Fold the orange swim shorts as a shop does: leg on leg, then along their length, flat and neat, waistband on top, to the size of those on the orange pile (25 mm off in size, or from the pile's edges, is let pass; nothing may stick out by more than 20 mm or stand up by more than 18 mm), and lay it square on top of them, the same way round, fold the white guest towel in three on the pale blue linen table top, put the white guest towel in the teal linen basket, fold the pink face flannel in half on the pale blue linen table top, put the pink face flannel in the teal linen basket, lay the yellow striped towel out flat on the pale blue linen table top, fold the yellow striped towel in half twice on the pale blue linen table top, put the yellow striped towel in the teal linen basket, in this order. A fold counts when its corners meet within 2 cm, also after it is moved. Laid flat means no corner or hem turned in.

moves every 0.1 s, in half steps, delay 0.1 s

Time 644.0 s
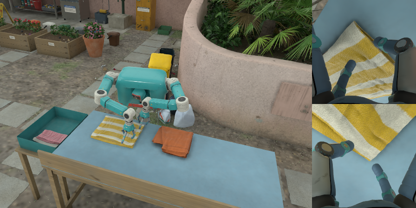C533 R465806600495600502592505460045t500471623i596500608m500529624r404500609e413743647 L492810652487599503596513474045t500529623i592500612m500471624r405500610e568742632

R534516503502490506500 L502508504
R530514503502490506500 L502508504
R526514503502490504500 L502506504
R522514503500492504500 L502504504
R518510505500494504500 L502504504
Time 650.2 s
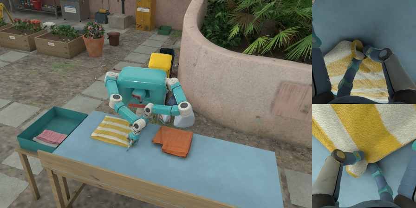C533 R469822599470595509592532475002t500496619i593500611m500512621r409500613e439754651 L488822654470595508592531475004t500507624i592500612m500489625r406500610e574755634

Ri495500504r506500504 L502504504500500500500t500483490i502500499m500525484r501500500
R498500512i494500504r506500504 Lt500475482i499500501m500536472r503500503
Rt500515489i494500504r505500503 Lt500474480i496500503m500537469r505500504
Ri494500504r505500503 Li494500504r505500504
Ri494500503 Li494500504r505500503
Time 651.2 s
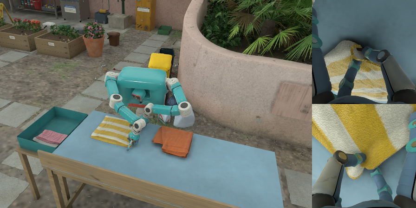C533 R469822599470595509592532476002t500496619i580500620m500512621r421500621e439754651 L488821654470595508592531475000t500505624i582500619m500491625r416500618e574755634

R498480510498500494500i497500501 L498482506498500494500i496500502r499500499
R498478510498500494500r502500501e496494498 L500478506498500494500i498500501
R500478510498500494500r503500501 L500478506498500494500i498500501
R500476510498500494500 L500478504498500494500i498500501
R498476510500500494500 L500480504498500494500
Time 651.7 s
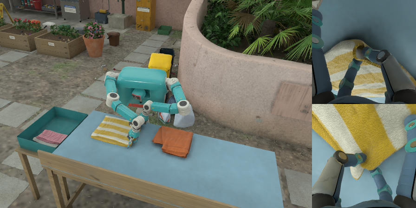C533 R470817600474596507593527475002t500496619i576500622m500512621r423500621e433749649 L488816654474596506593527475000t500505624i577500621m500491625r419500620e571750632

R500478510500500494500 L500480504498500494500
R502480510 L500480506500502494500
R500484508498500496500 L500484504
R500488508 L500490504498500498500
L502496504
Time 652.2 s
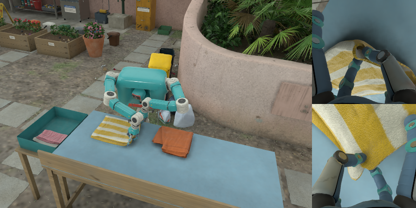C533 R469811600479598506594522475002t500496619i576500622m500512621r425500622e428746648 L487810654479598506594522474000t500505624i576500622m500491625r419500620e568745632

R502498506 L502500504500500498500
hold
L502502504
hold
R502498508 L502500504
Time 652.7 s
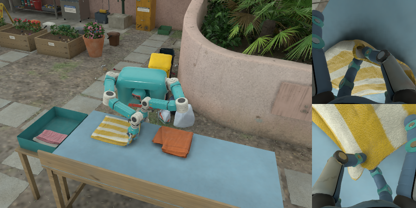C533 R469810600479598506594521475002t500496619i576500622m500512621r425500622e428745648 L487809654480598506594521475000t500505624i576500622m500491625r419500620e567744632

R500494508 L502494504
R500486506500500498500 L502488504
R500480506 L502482504
R500474506 L502476506498500498500
R502470506498500498500 L502470506498500496500
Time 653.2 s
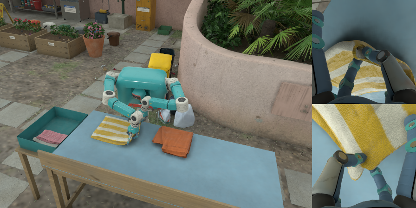C533 R469808600480598506595521475002t500496619i576500622m500512621r425500622e427744647 L487807654480598505594521475000t500505624i576500622m500491625r419500620e567742632

R502466506 L500466506
R500464506500500496500 L500464504500500498500
R500462506 L502464504500500496500
R500464508500500498500 L500464504
R500464508500500498500e504488502 L500464506498500498500
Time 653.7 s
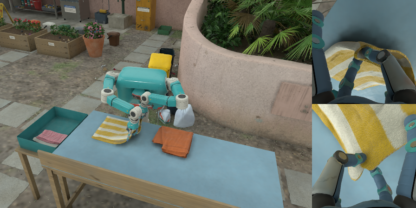C533 R469798600483598505595518475002t500496619i576500622m500512621r425500622e425739647 L487797654483598505595518474000t500505624i576500622m500491625r419500620e566735632

R500462506498502496500 L500462506498500498500
R502460506 L500462506500500496500e484476503
R500464506500500496500 L500464504500500496500e484478503
R500464506500500496500 L500464504498500496500e486486500
R502462504498500494500 L500462504498500494500
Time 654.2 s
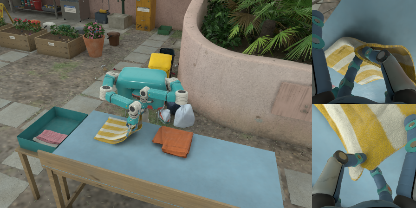C533 R469788600486599504595515474002t500496619i576500622m500512621r425500622e422733648 L487787654486599504596515474000t500505624i576500622m500492625r419500620e564727633

R502464506498500494500 L500464506498500494500
R500464506498500496500 L500462506498500496500
R502464506500500496500 L502462506500500496500
R502464506500500494500 L500464504500500496500
R500466506 L500468504498500494500
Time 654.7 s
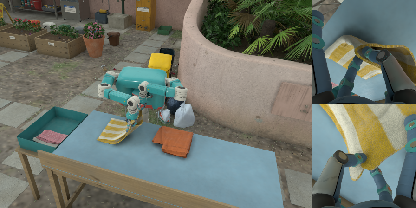C533 R469778600490599503596510474002t500497619i576500622m500512621r425500622e420728648 L487776654490599502596510474000t500505624i576500622m500492625r419500620e562720634

R500470506498500496500 L500470506
R502474506498500496500 L500474506500500496500
R502482506 L500480504
R502488504500500498500 L502488504
Rm500473480 L502494504498500500500
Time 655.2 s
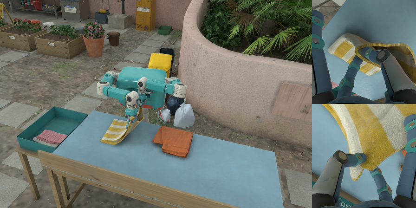C533 R468770600494600502596506474002t500497619i576500622m500512621r425500622e418724649 L486769654494600502596506474000t500505624i576500622m500492625r419500620e560715636

R504498506
hold
hold
R502502506
hold
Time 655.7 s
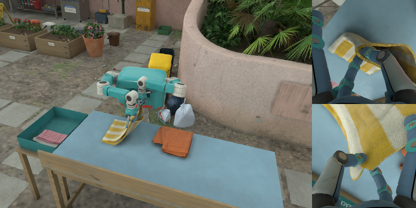C533 R469769600495600502596505474002t500497619i576500622m500512621r425500622e418724649 L486768654495600501596505474000t500505624i576500622m500492625r419500620e560714636

hold
hold
Lr497500498
hold
hold
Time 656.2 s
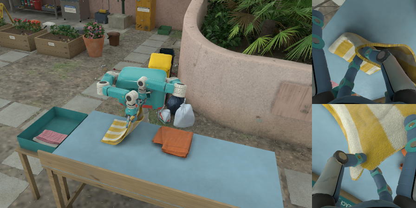C533 R469769600495600502596505474002t500497619i576500622m500512621r425500622e418724649 L486768654495600501596505474000t500505624i576500622m500492625r419500620e560714636

hold
R498506506 L498504506
R494510508 L492510508
R488514508 L486514508
R486518508 L482518509
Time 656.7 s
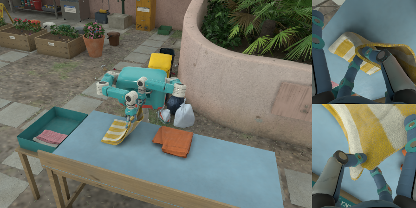C533 R468770601495600502596505474002t500497619i576500622m500512621r425500622e417724649 L485769654495600501596505474000t500505624i576500622m500492625r419500620e559715636

R482522509 L478522509
R478526511 L476524511
R476526511e476522499 L474524511
R476524511500500498500 L472524511500500498500
R474522511498500496500 L472524513
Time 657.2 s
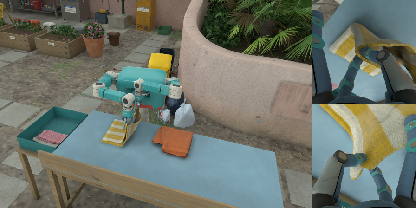C533 R462776602495600502596505474002t500497619i576500622m500512621r425500622e410727649 L479774656495600501596505474000t500505624i576500622m500492625r418500620e551717635

R474524511 L472524513498500498500
R474524511500500496500 L472524511498500496500
R476524511500500496500 L472524511
R474524511 L472524511500500498500
R476524511500500498500 L474526511498500498500e458518505
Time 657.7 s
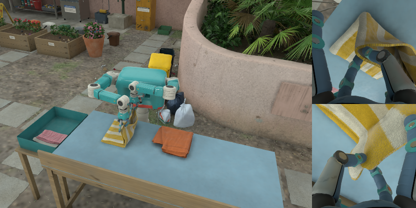C533 R454782604498600501597502474002t500497619i576500622m500512621r425500622e399731650 L471781658498600500597502474000t500505624i576500622m500492625r418500620e541720635

R476524511 L474526511498500498500e460520505
R476524511498500498500 L472524511498500498500
R476524511498500496500 L474526513500500498500
R476524509 L474526511500500498500
R476524509500500496500 L474526511500500498500
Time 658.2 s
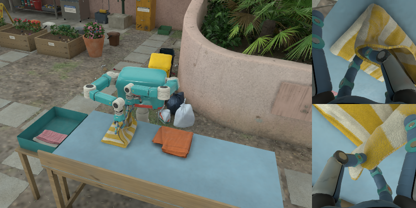C533 R446789606501600500597499474002t500497619i576500622m500512621r425500622e390735653 L463788660500600499597500474000t500506624i576500622m500492625r418500620e531723637

R476524511 L476526511498500496500
R476524511498500498500 L474526511
R478524511498500498500 L474524511498500498500
R480522509500502498500 L480524511
R484520507500502498500 L484520509500500498500
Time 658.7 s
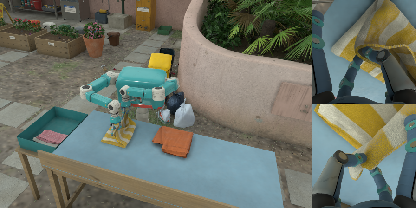C533 R439796607503600499597497474002t500497619i576500622m500512621r425500622e382739656 L455794661503600499596497474000t500506624i576500622m500492625r418500619e521727640

R488516506500500498500 L488516506
R492510506 L490512506
R498504506
L502502504498500500500
hold
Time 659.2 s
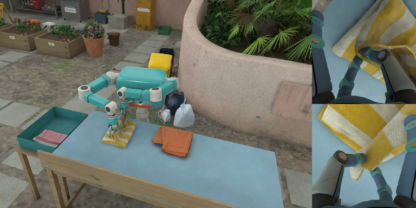C533 R435799608505600499596495474002t500497619i576500622m500512621r425500622e379741658 L451798662504600499596496474000t500506624i576500622m500492625r418500619e517729642

hold
L502502504
hold
hold
Re510506494
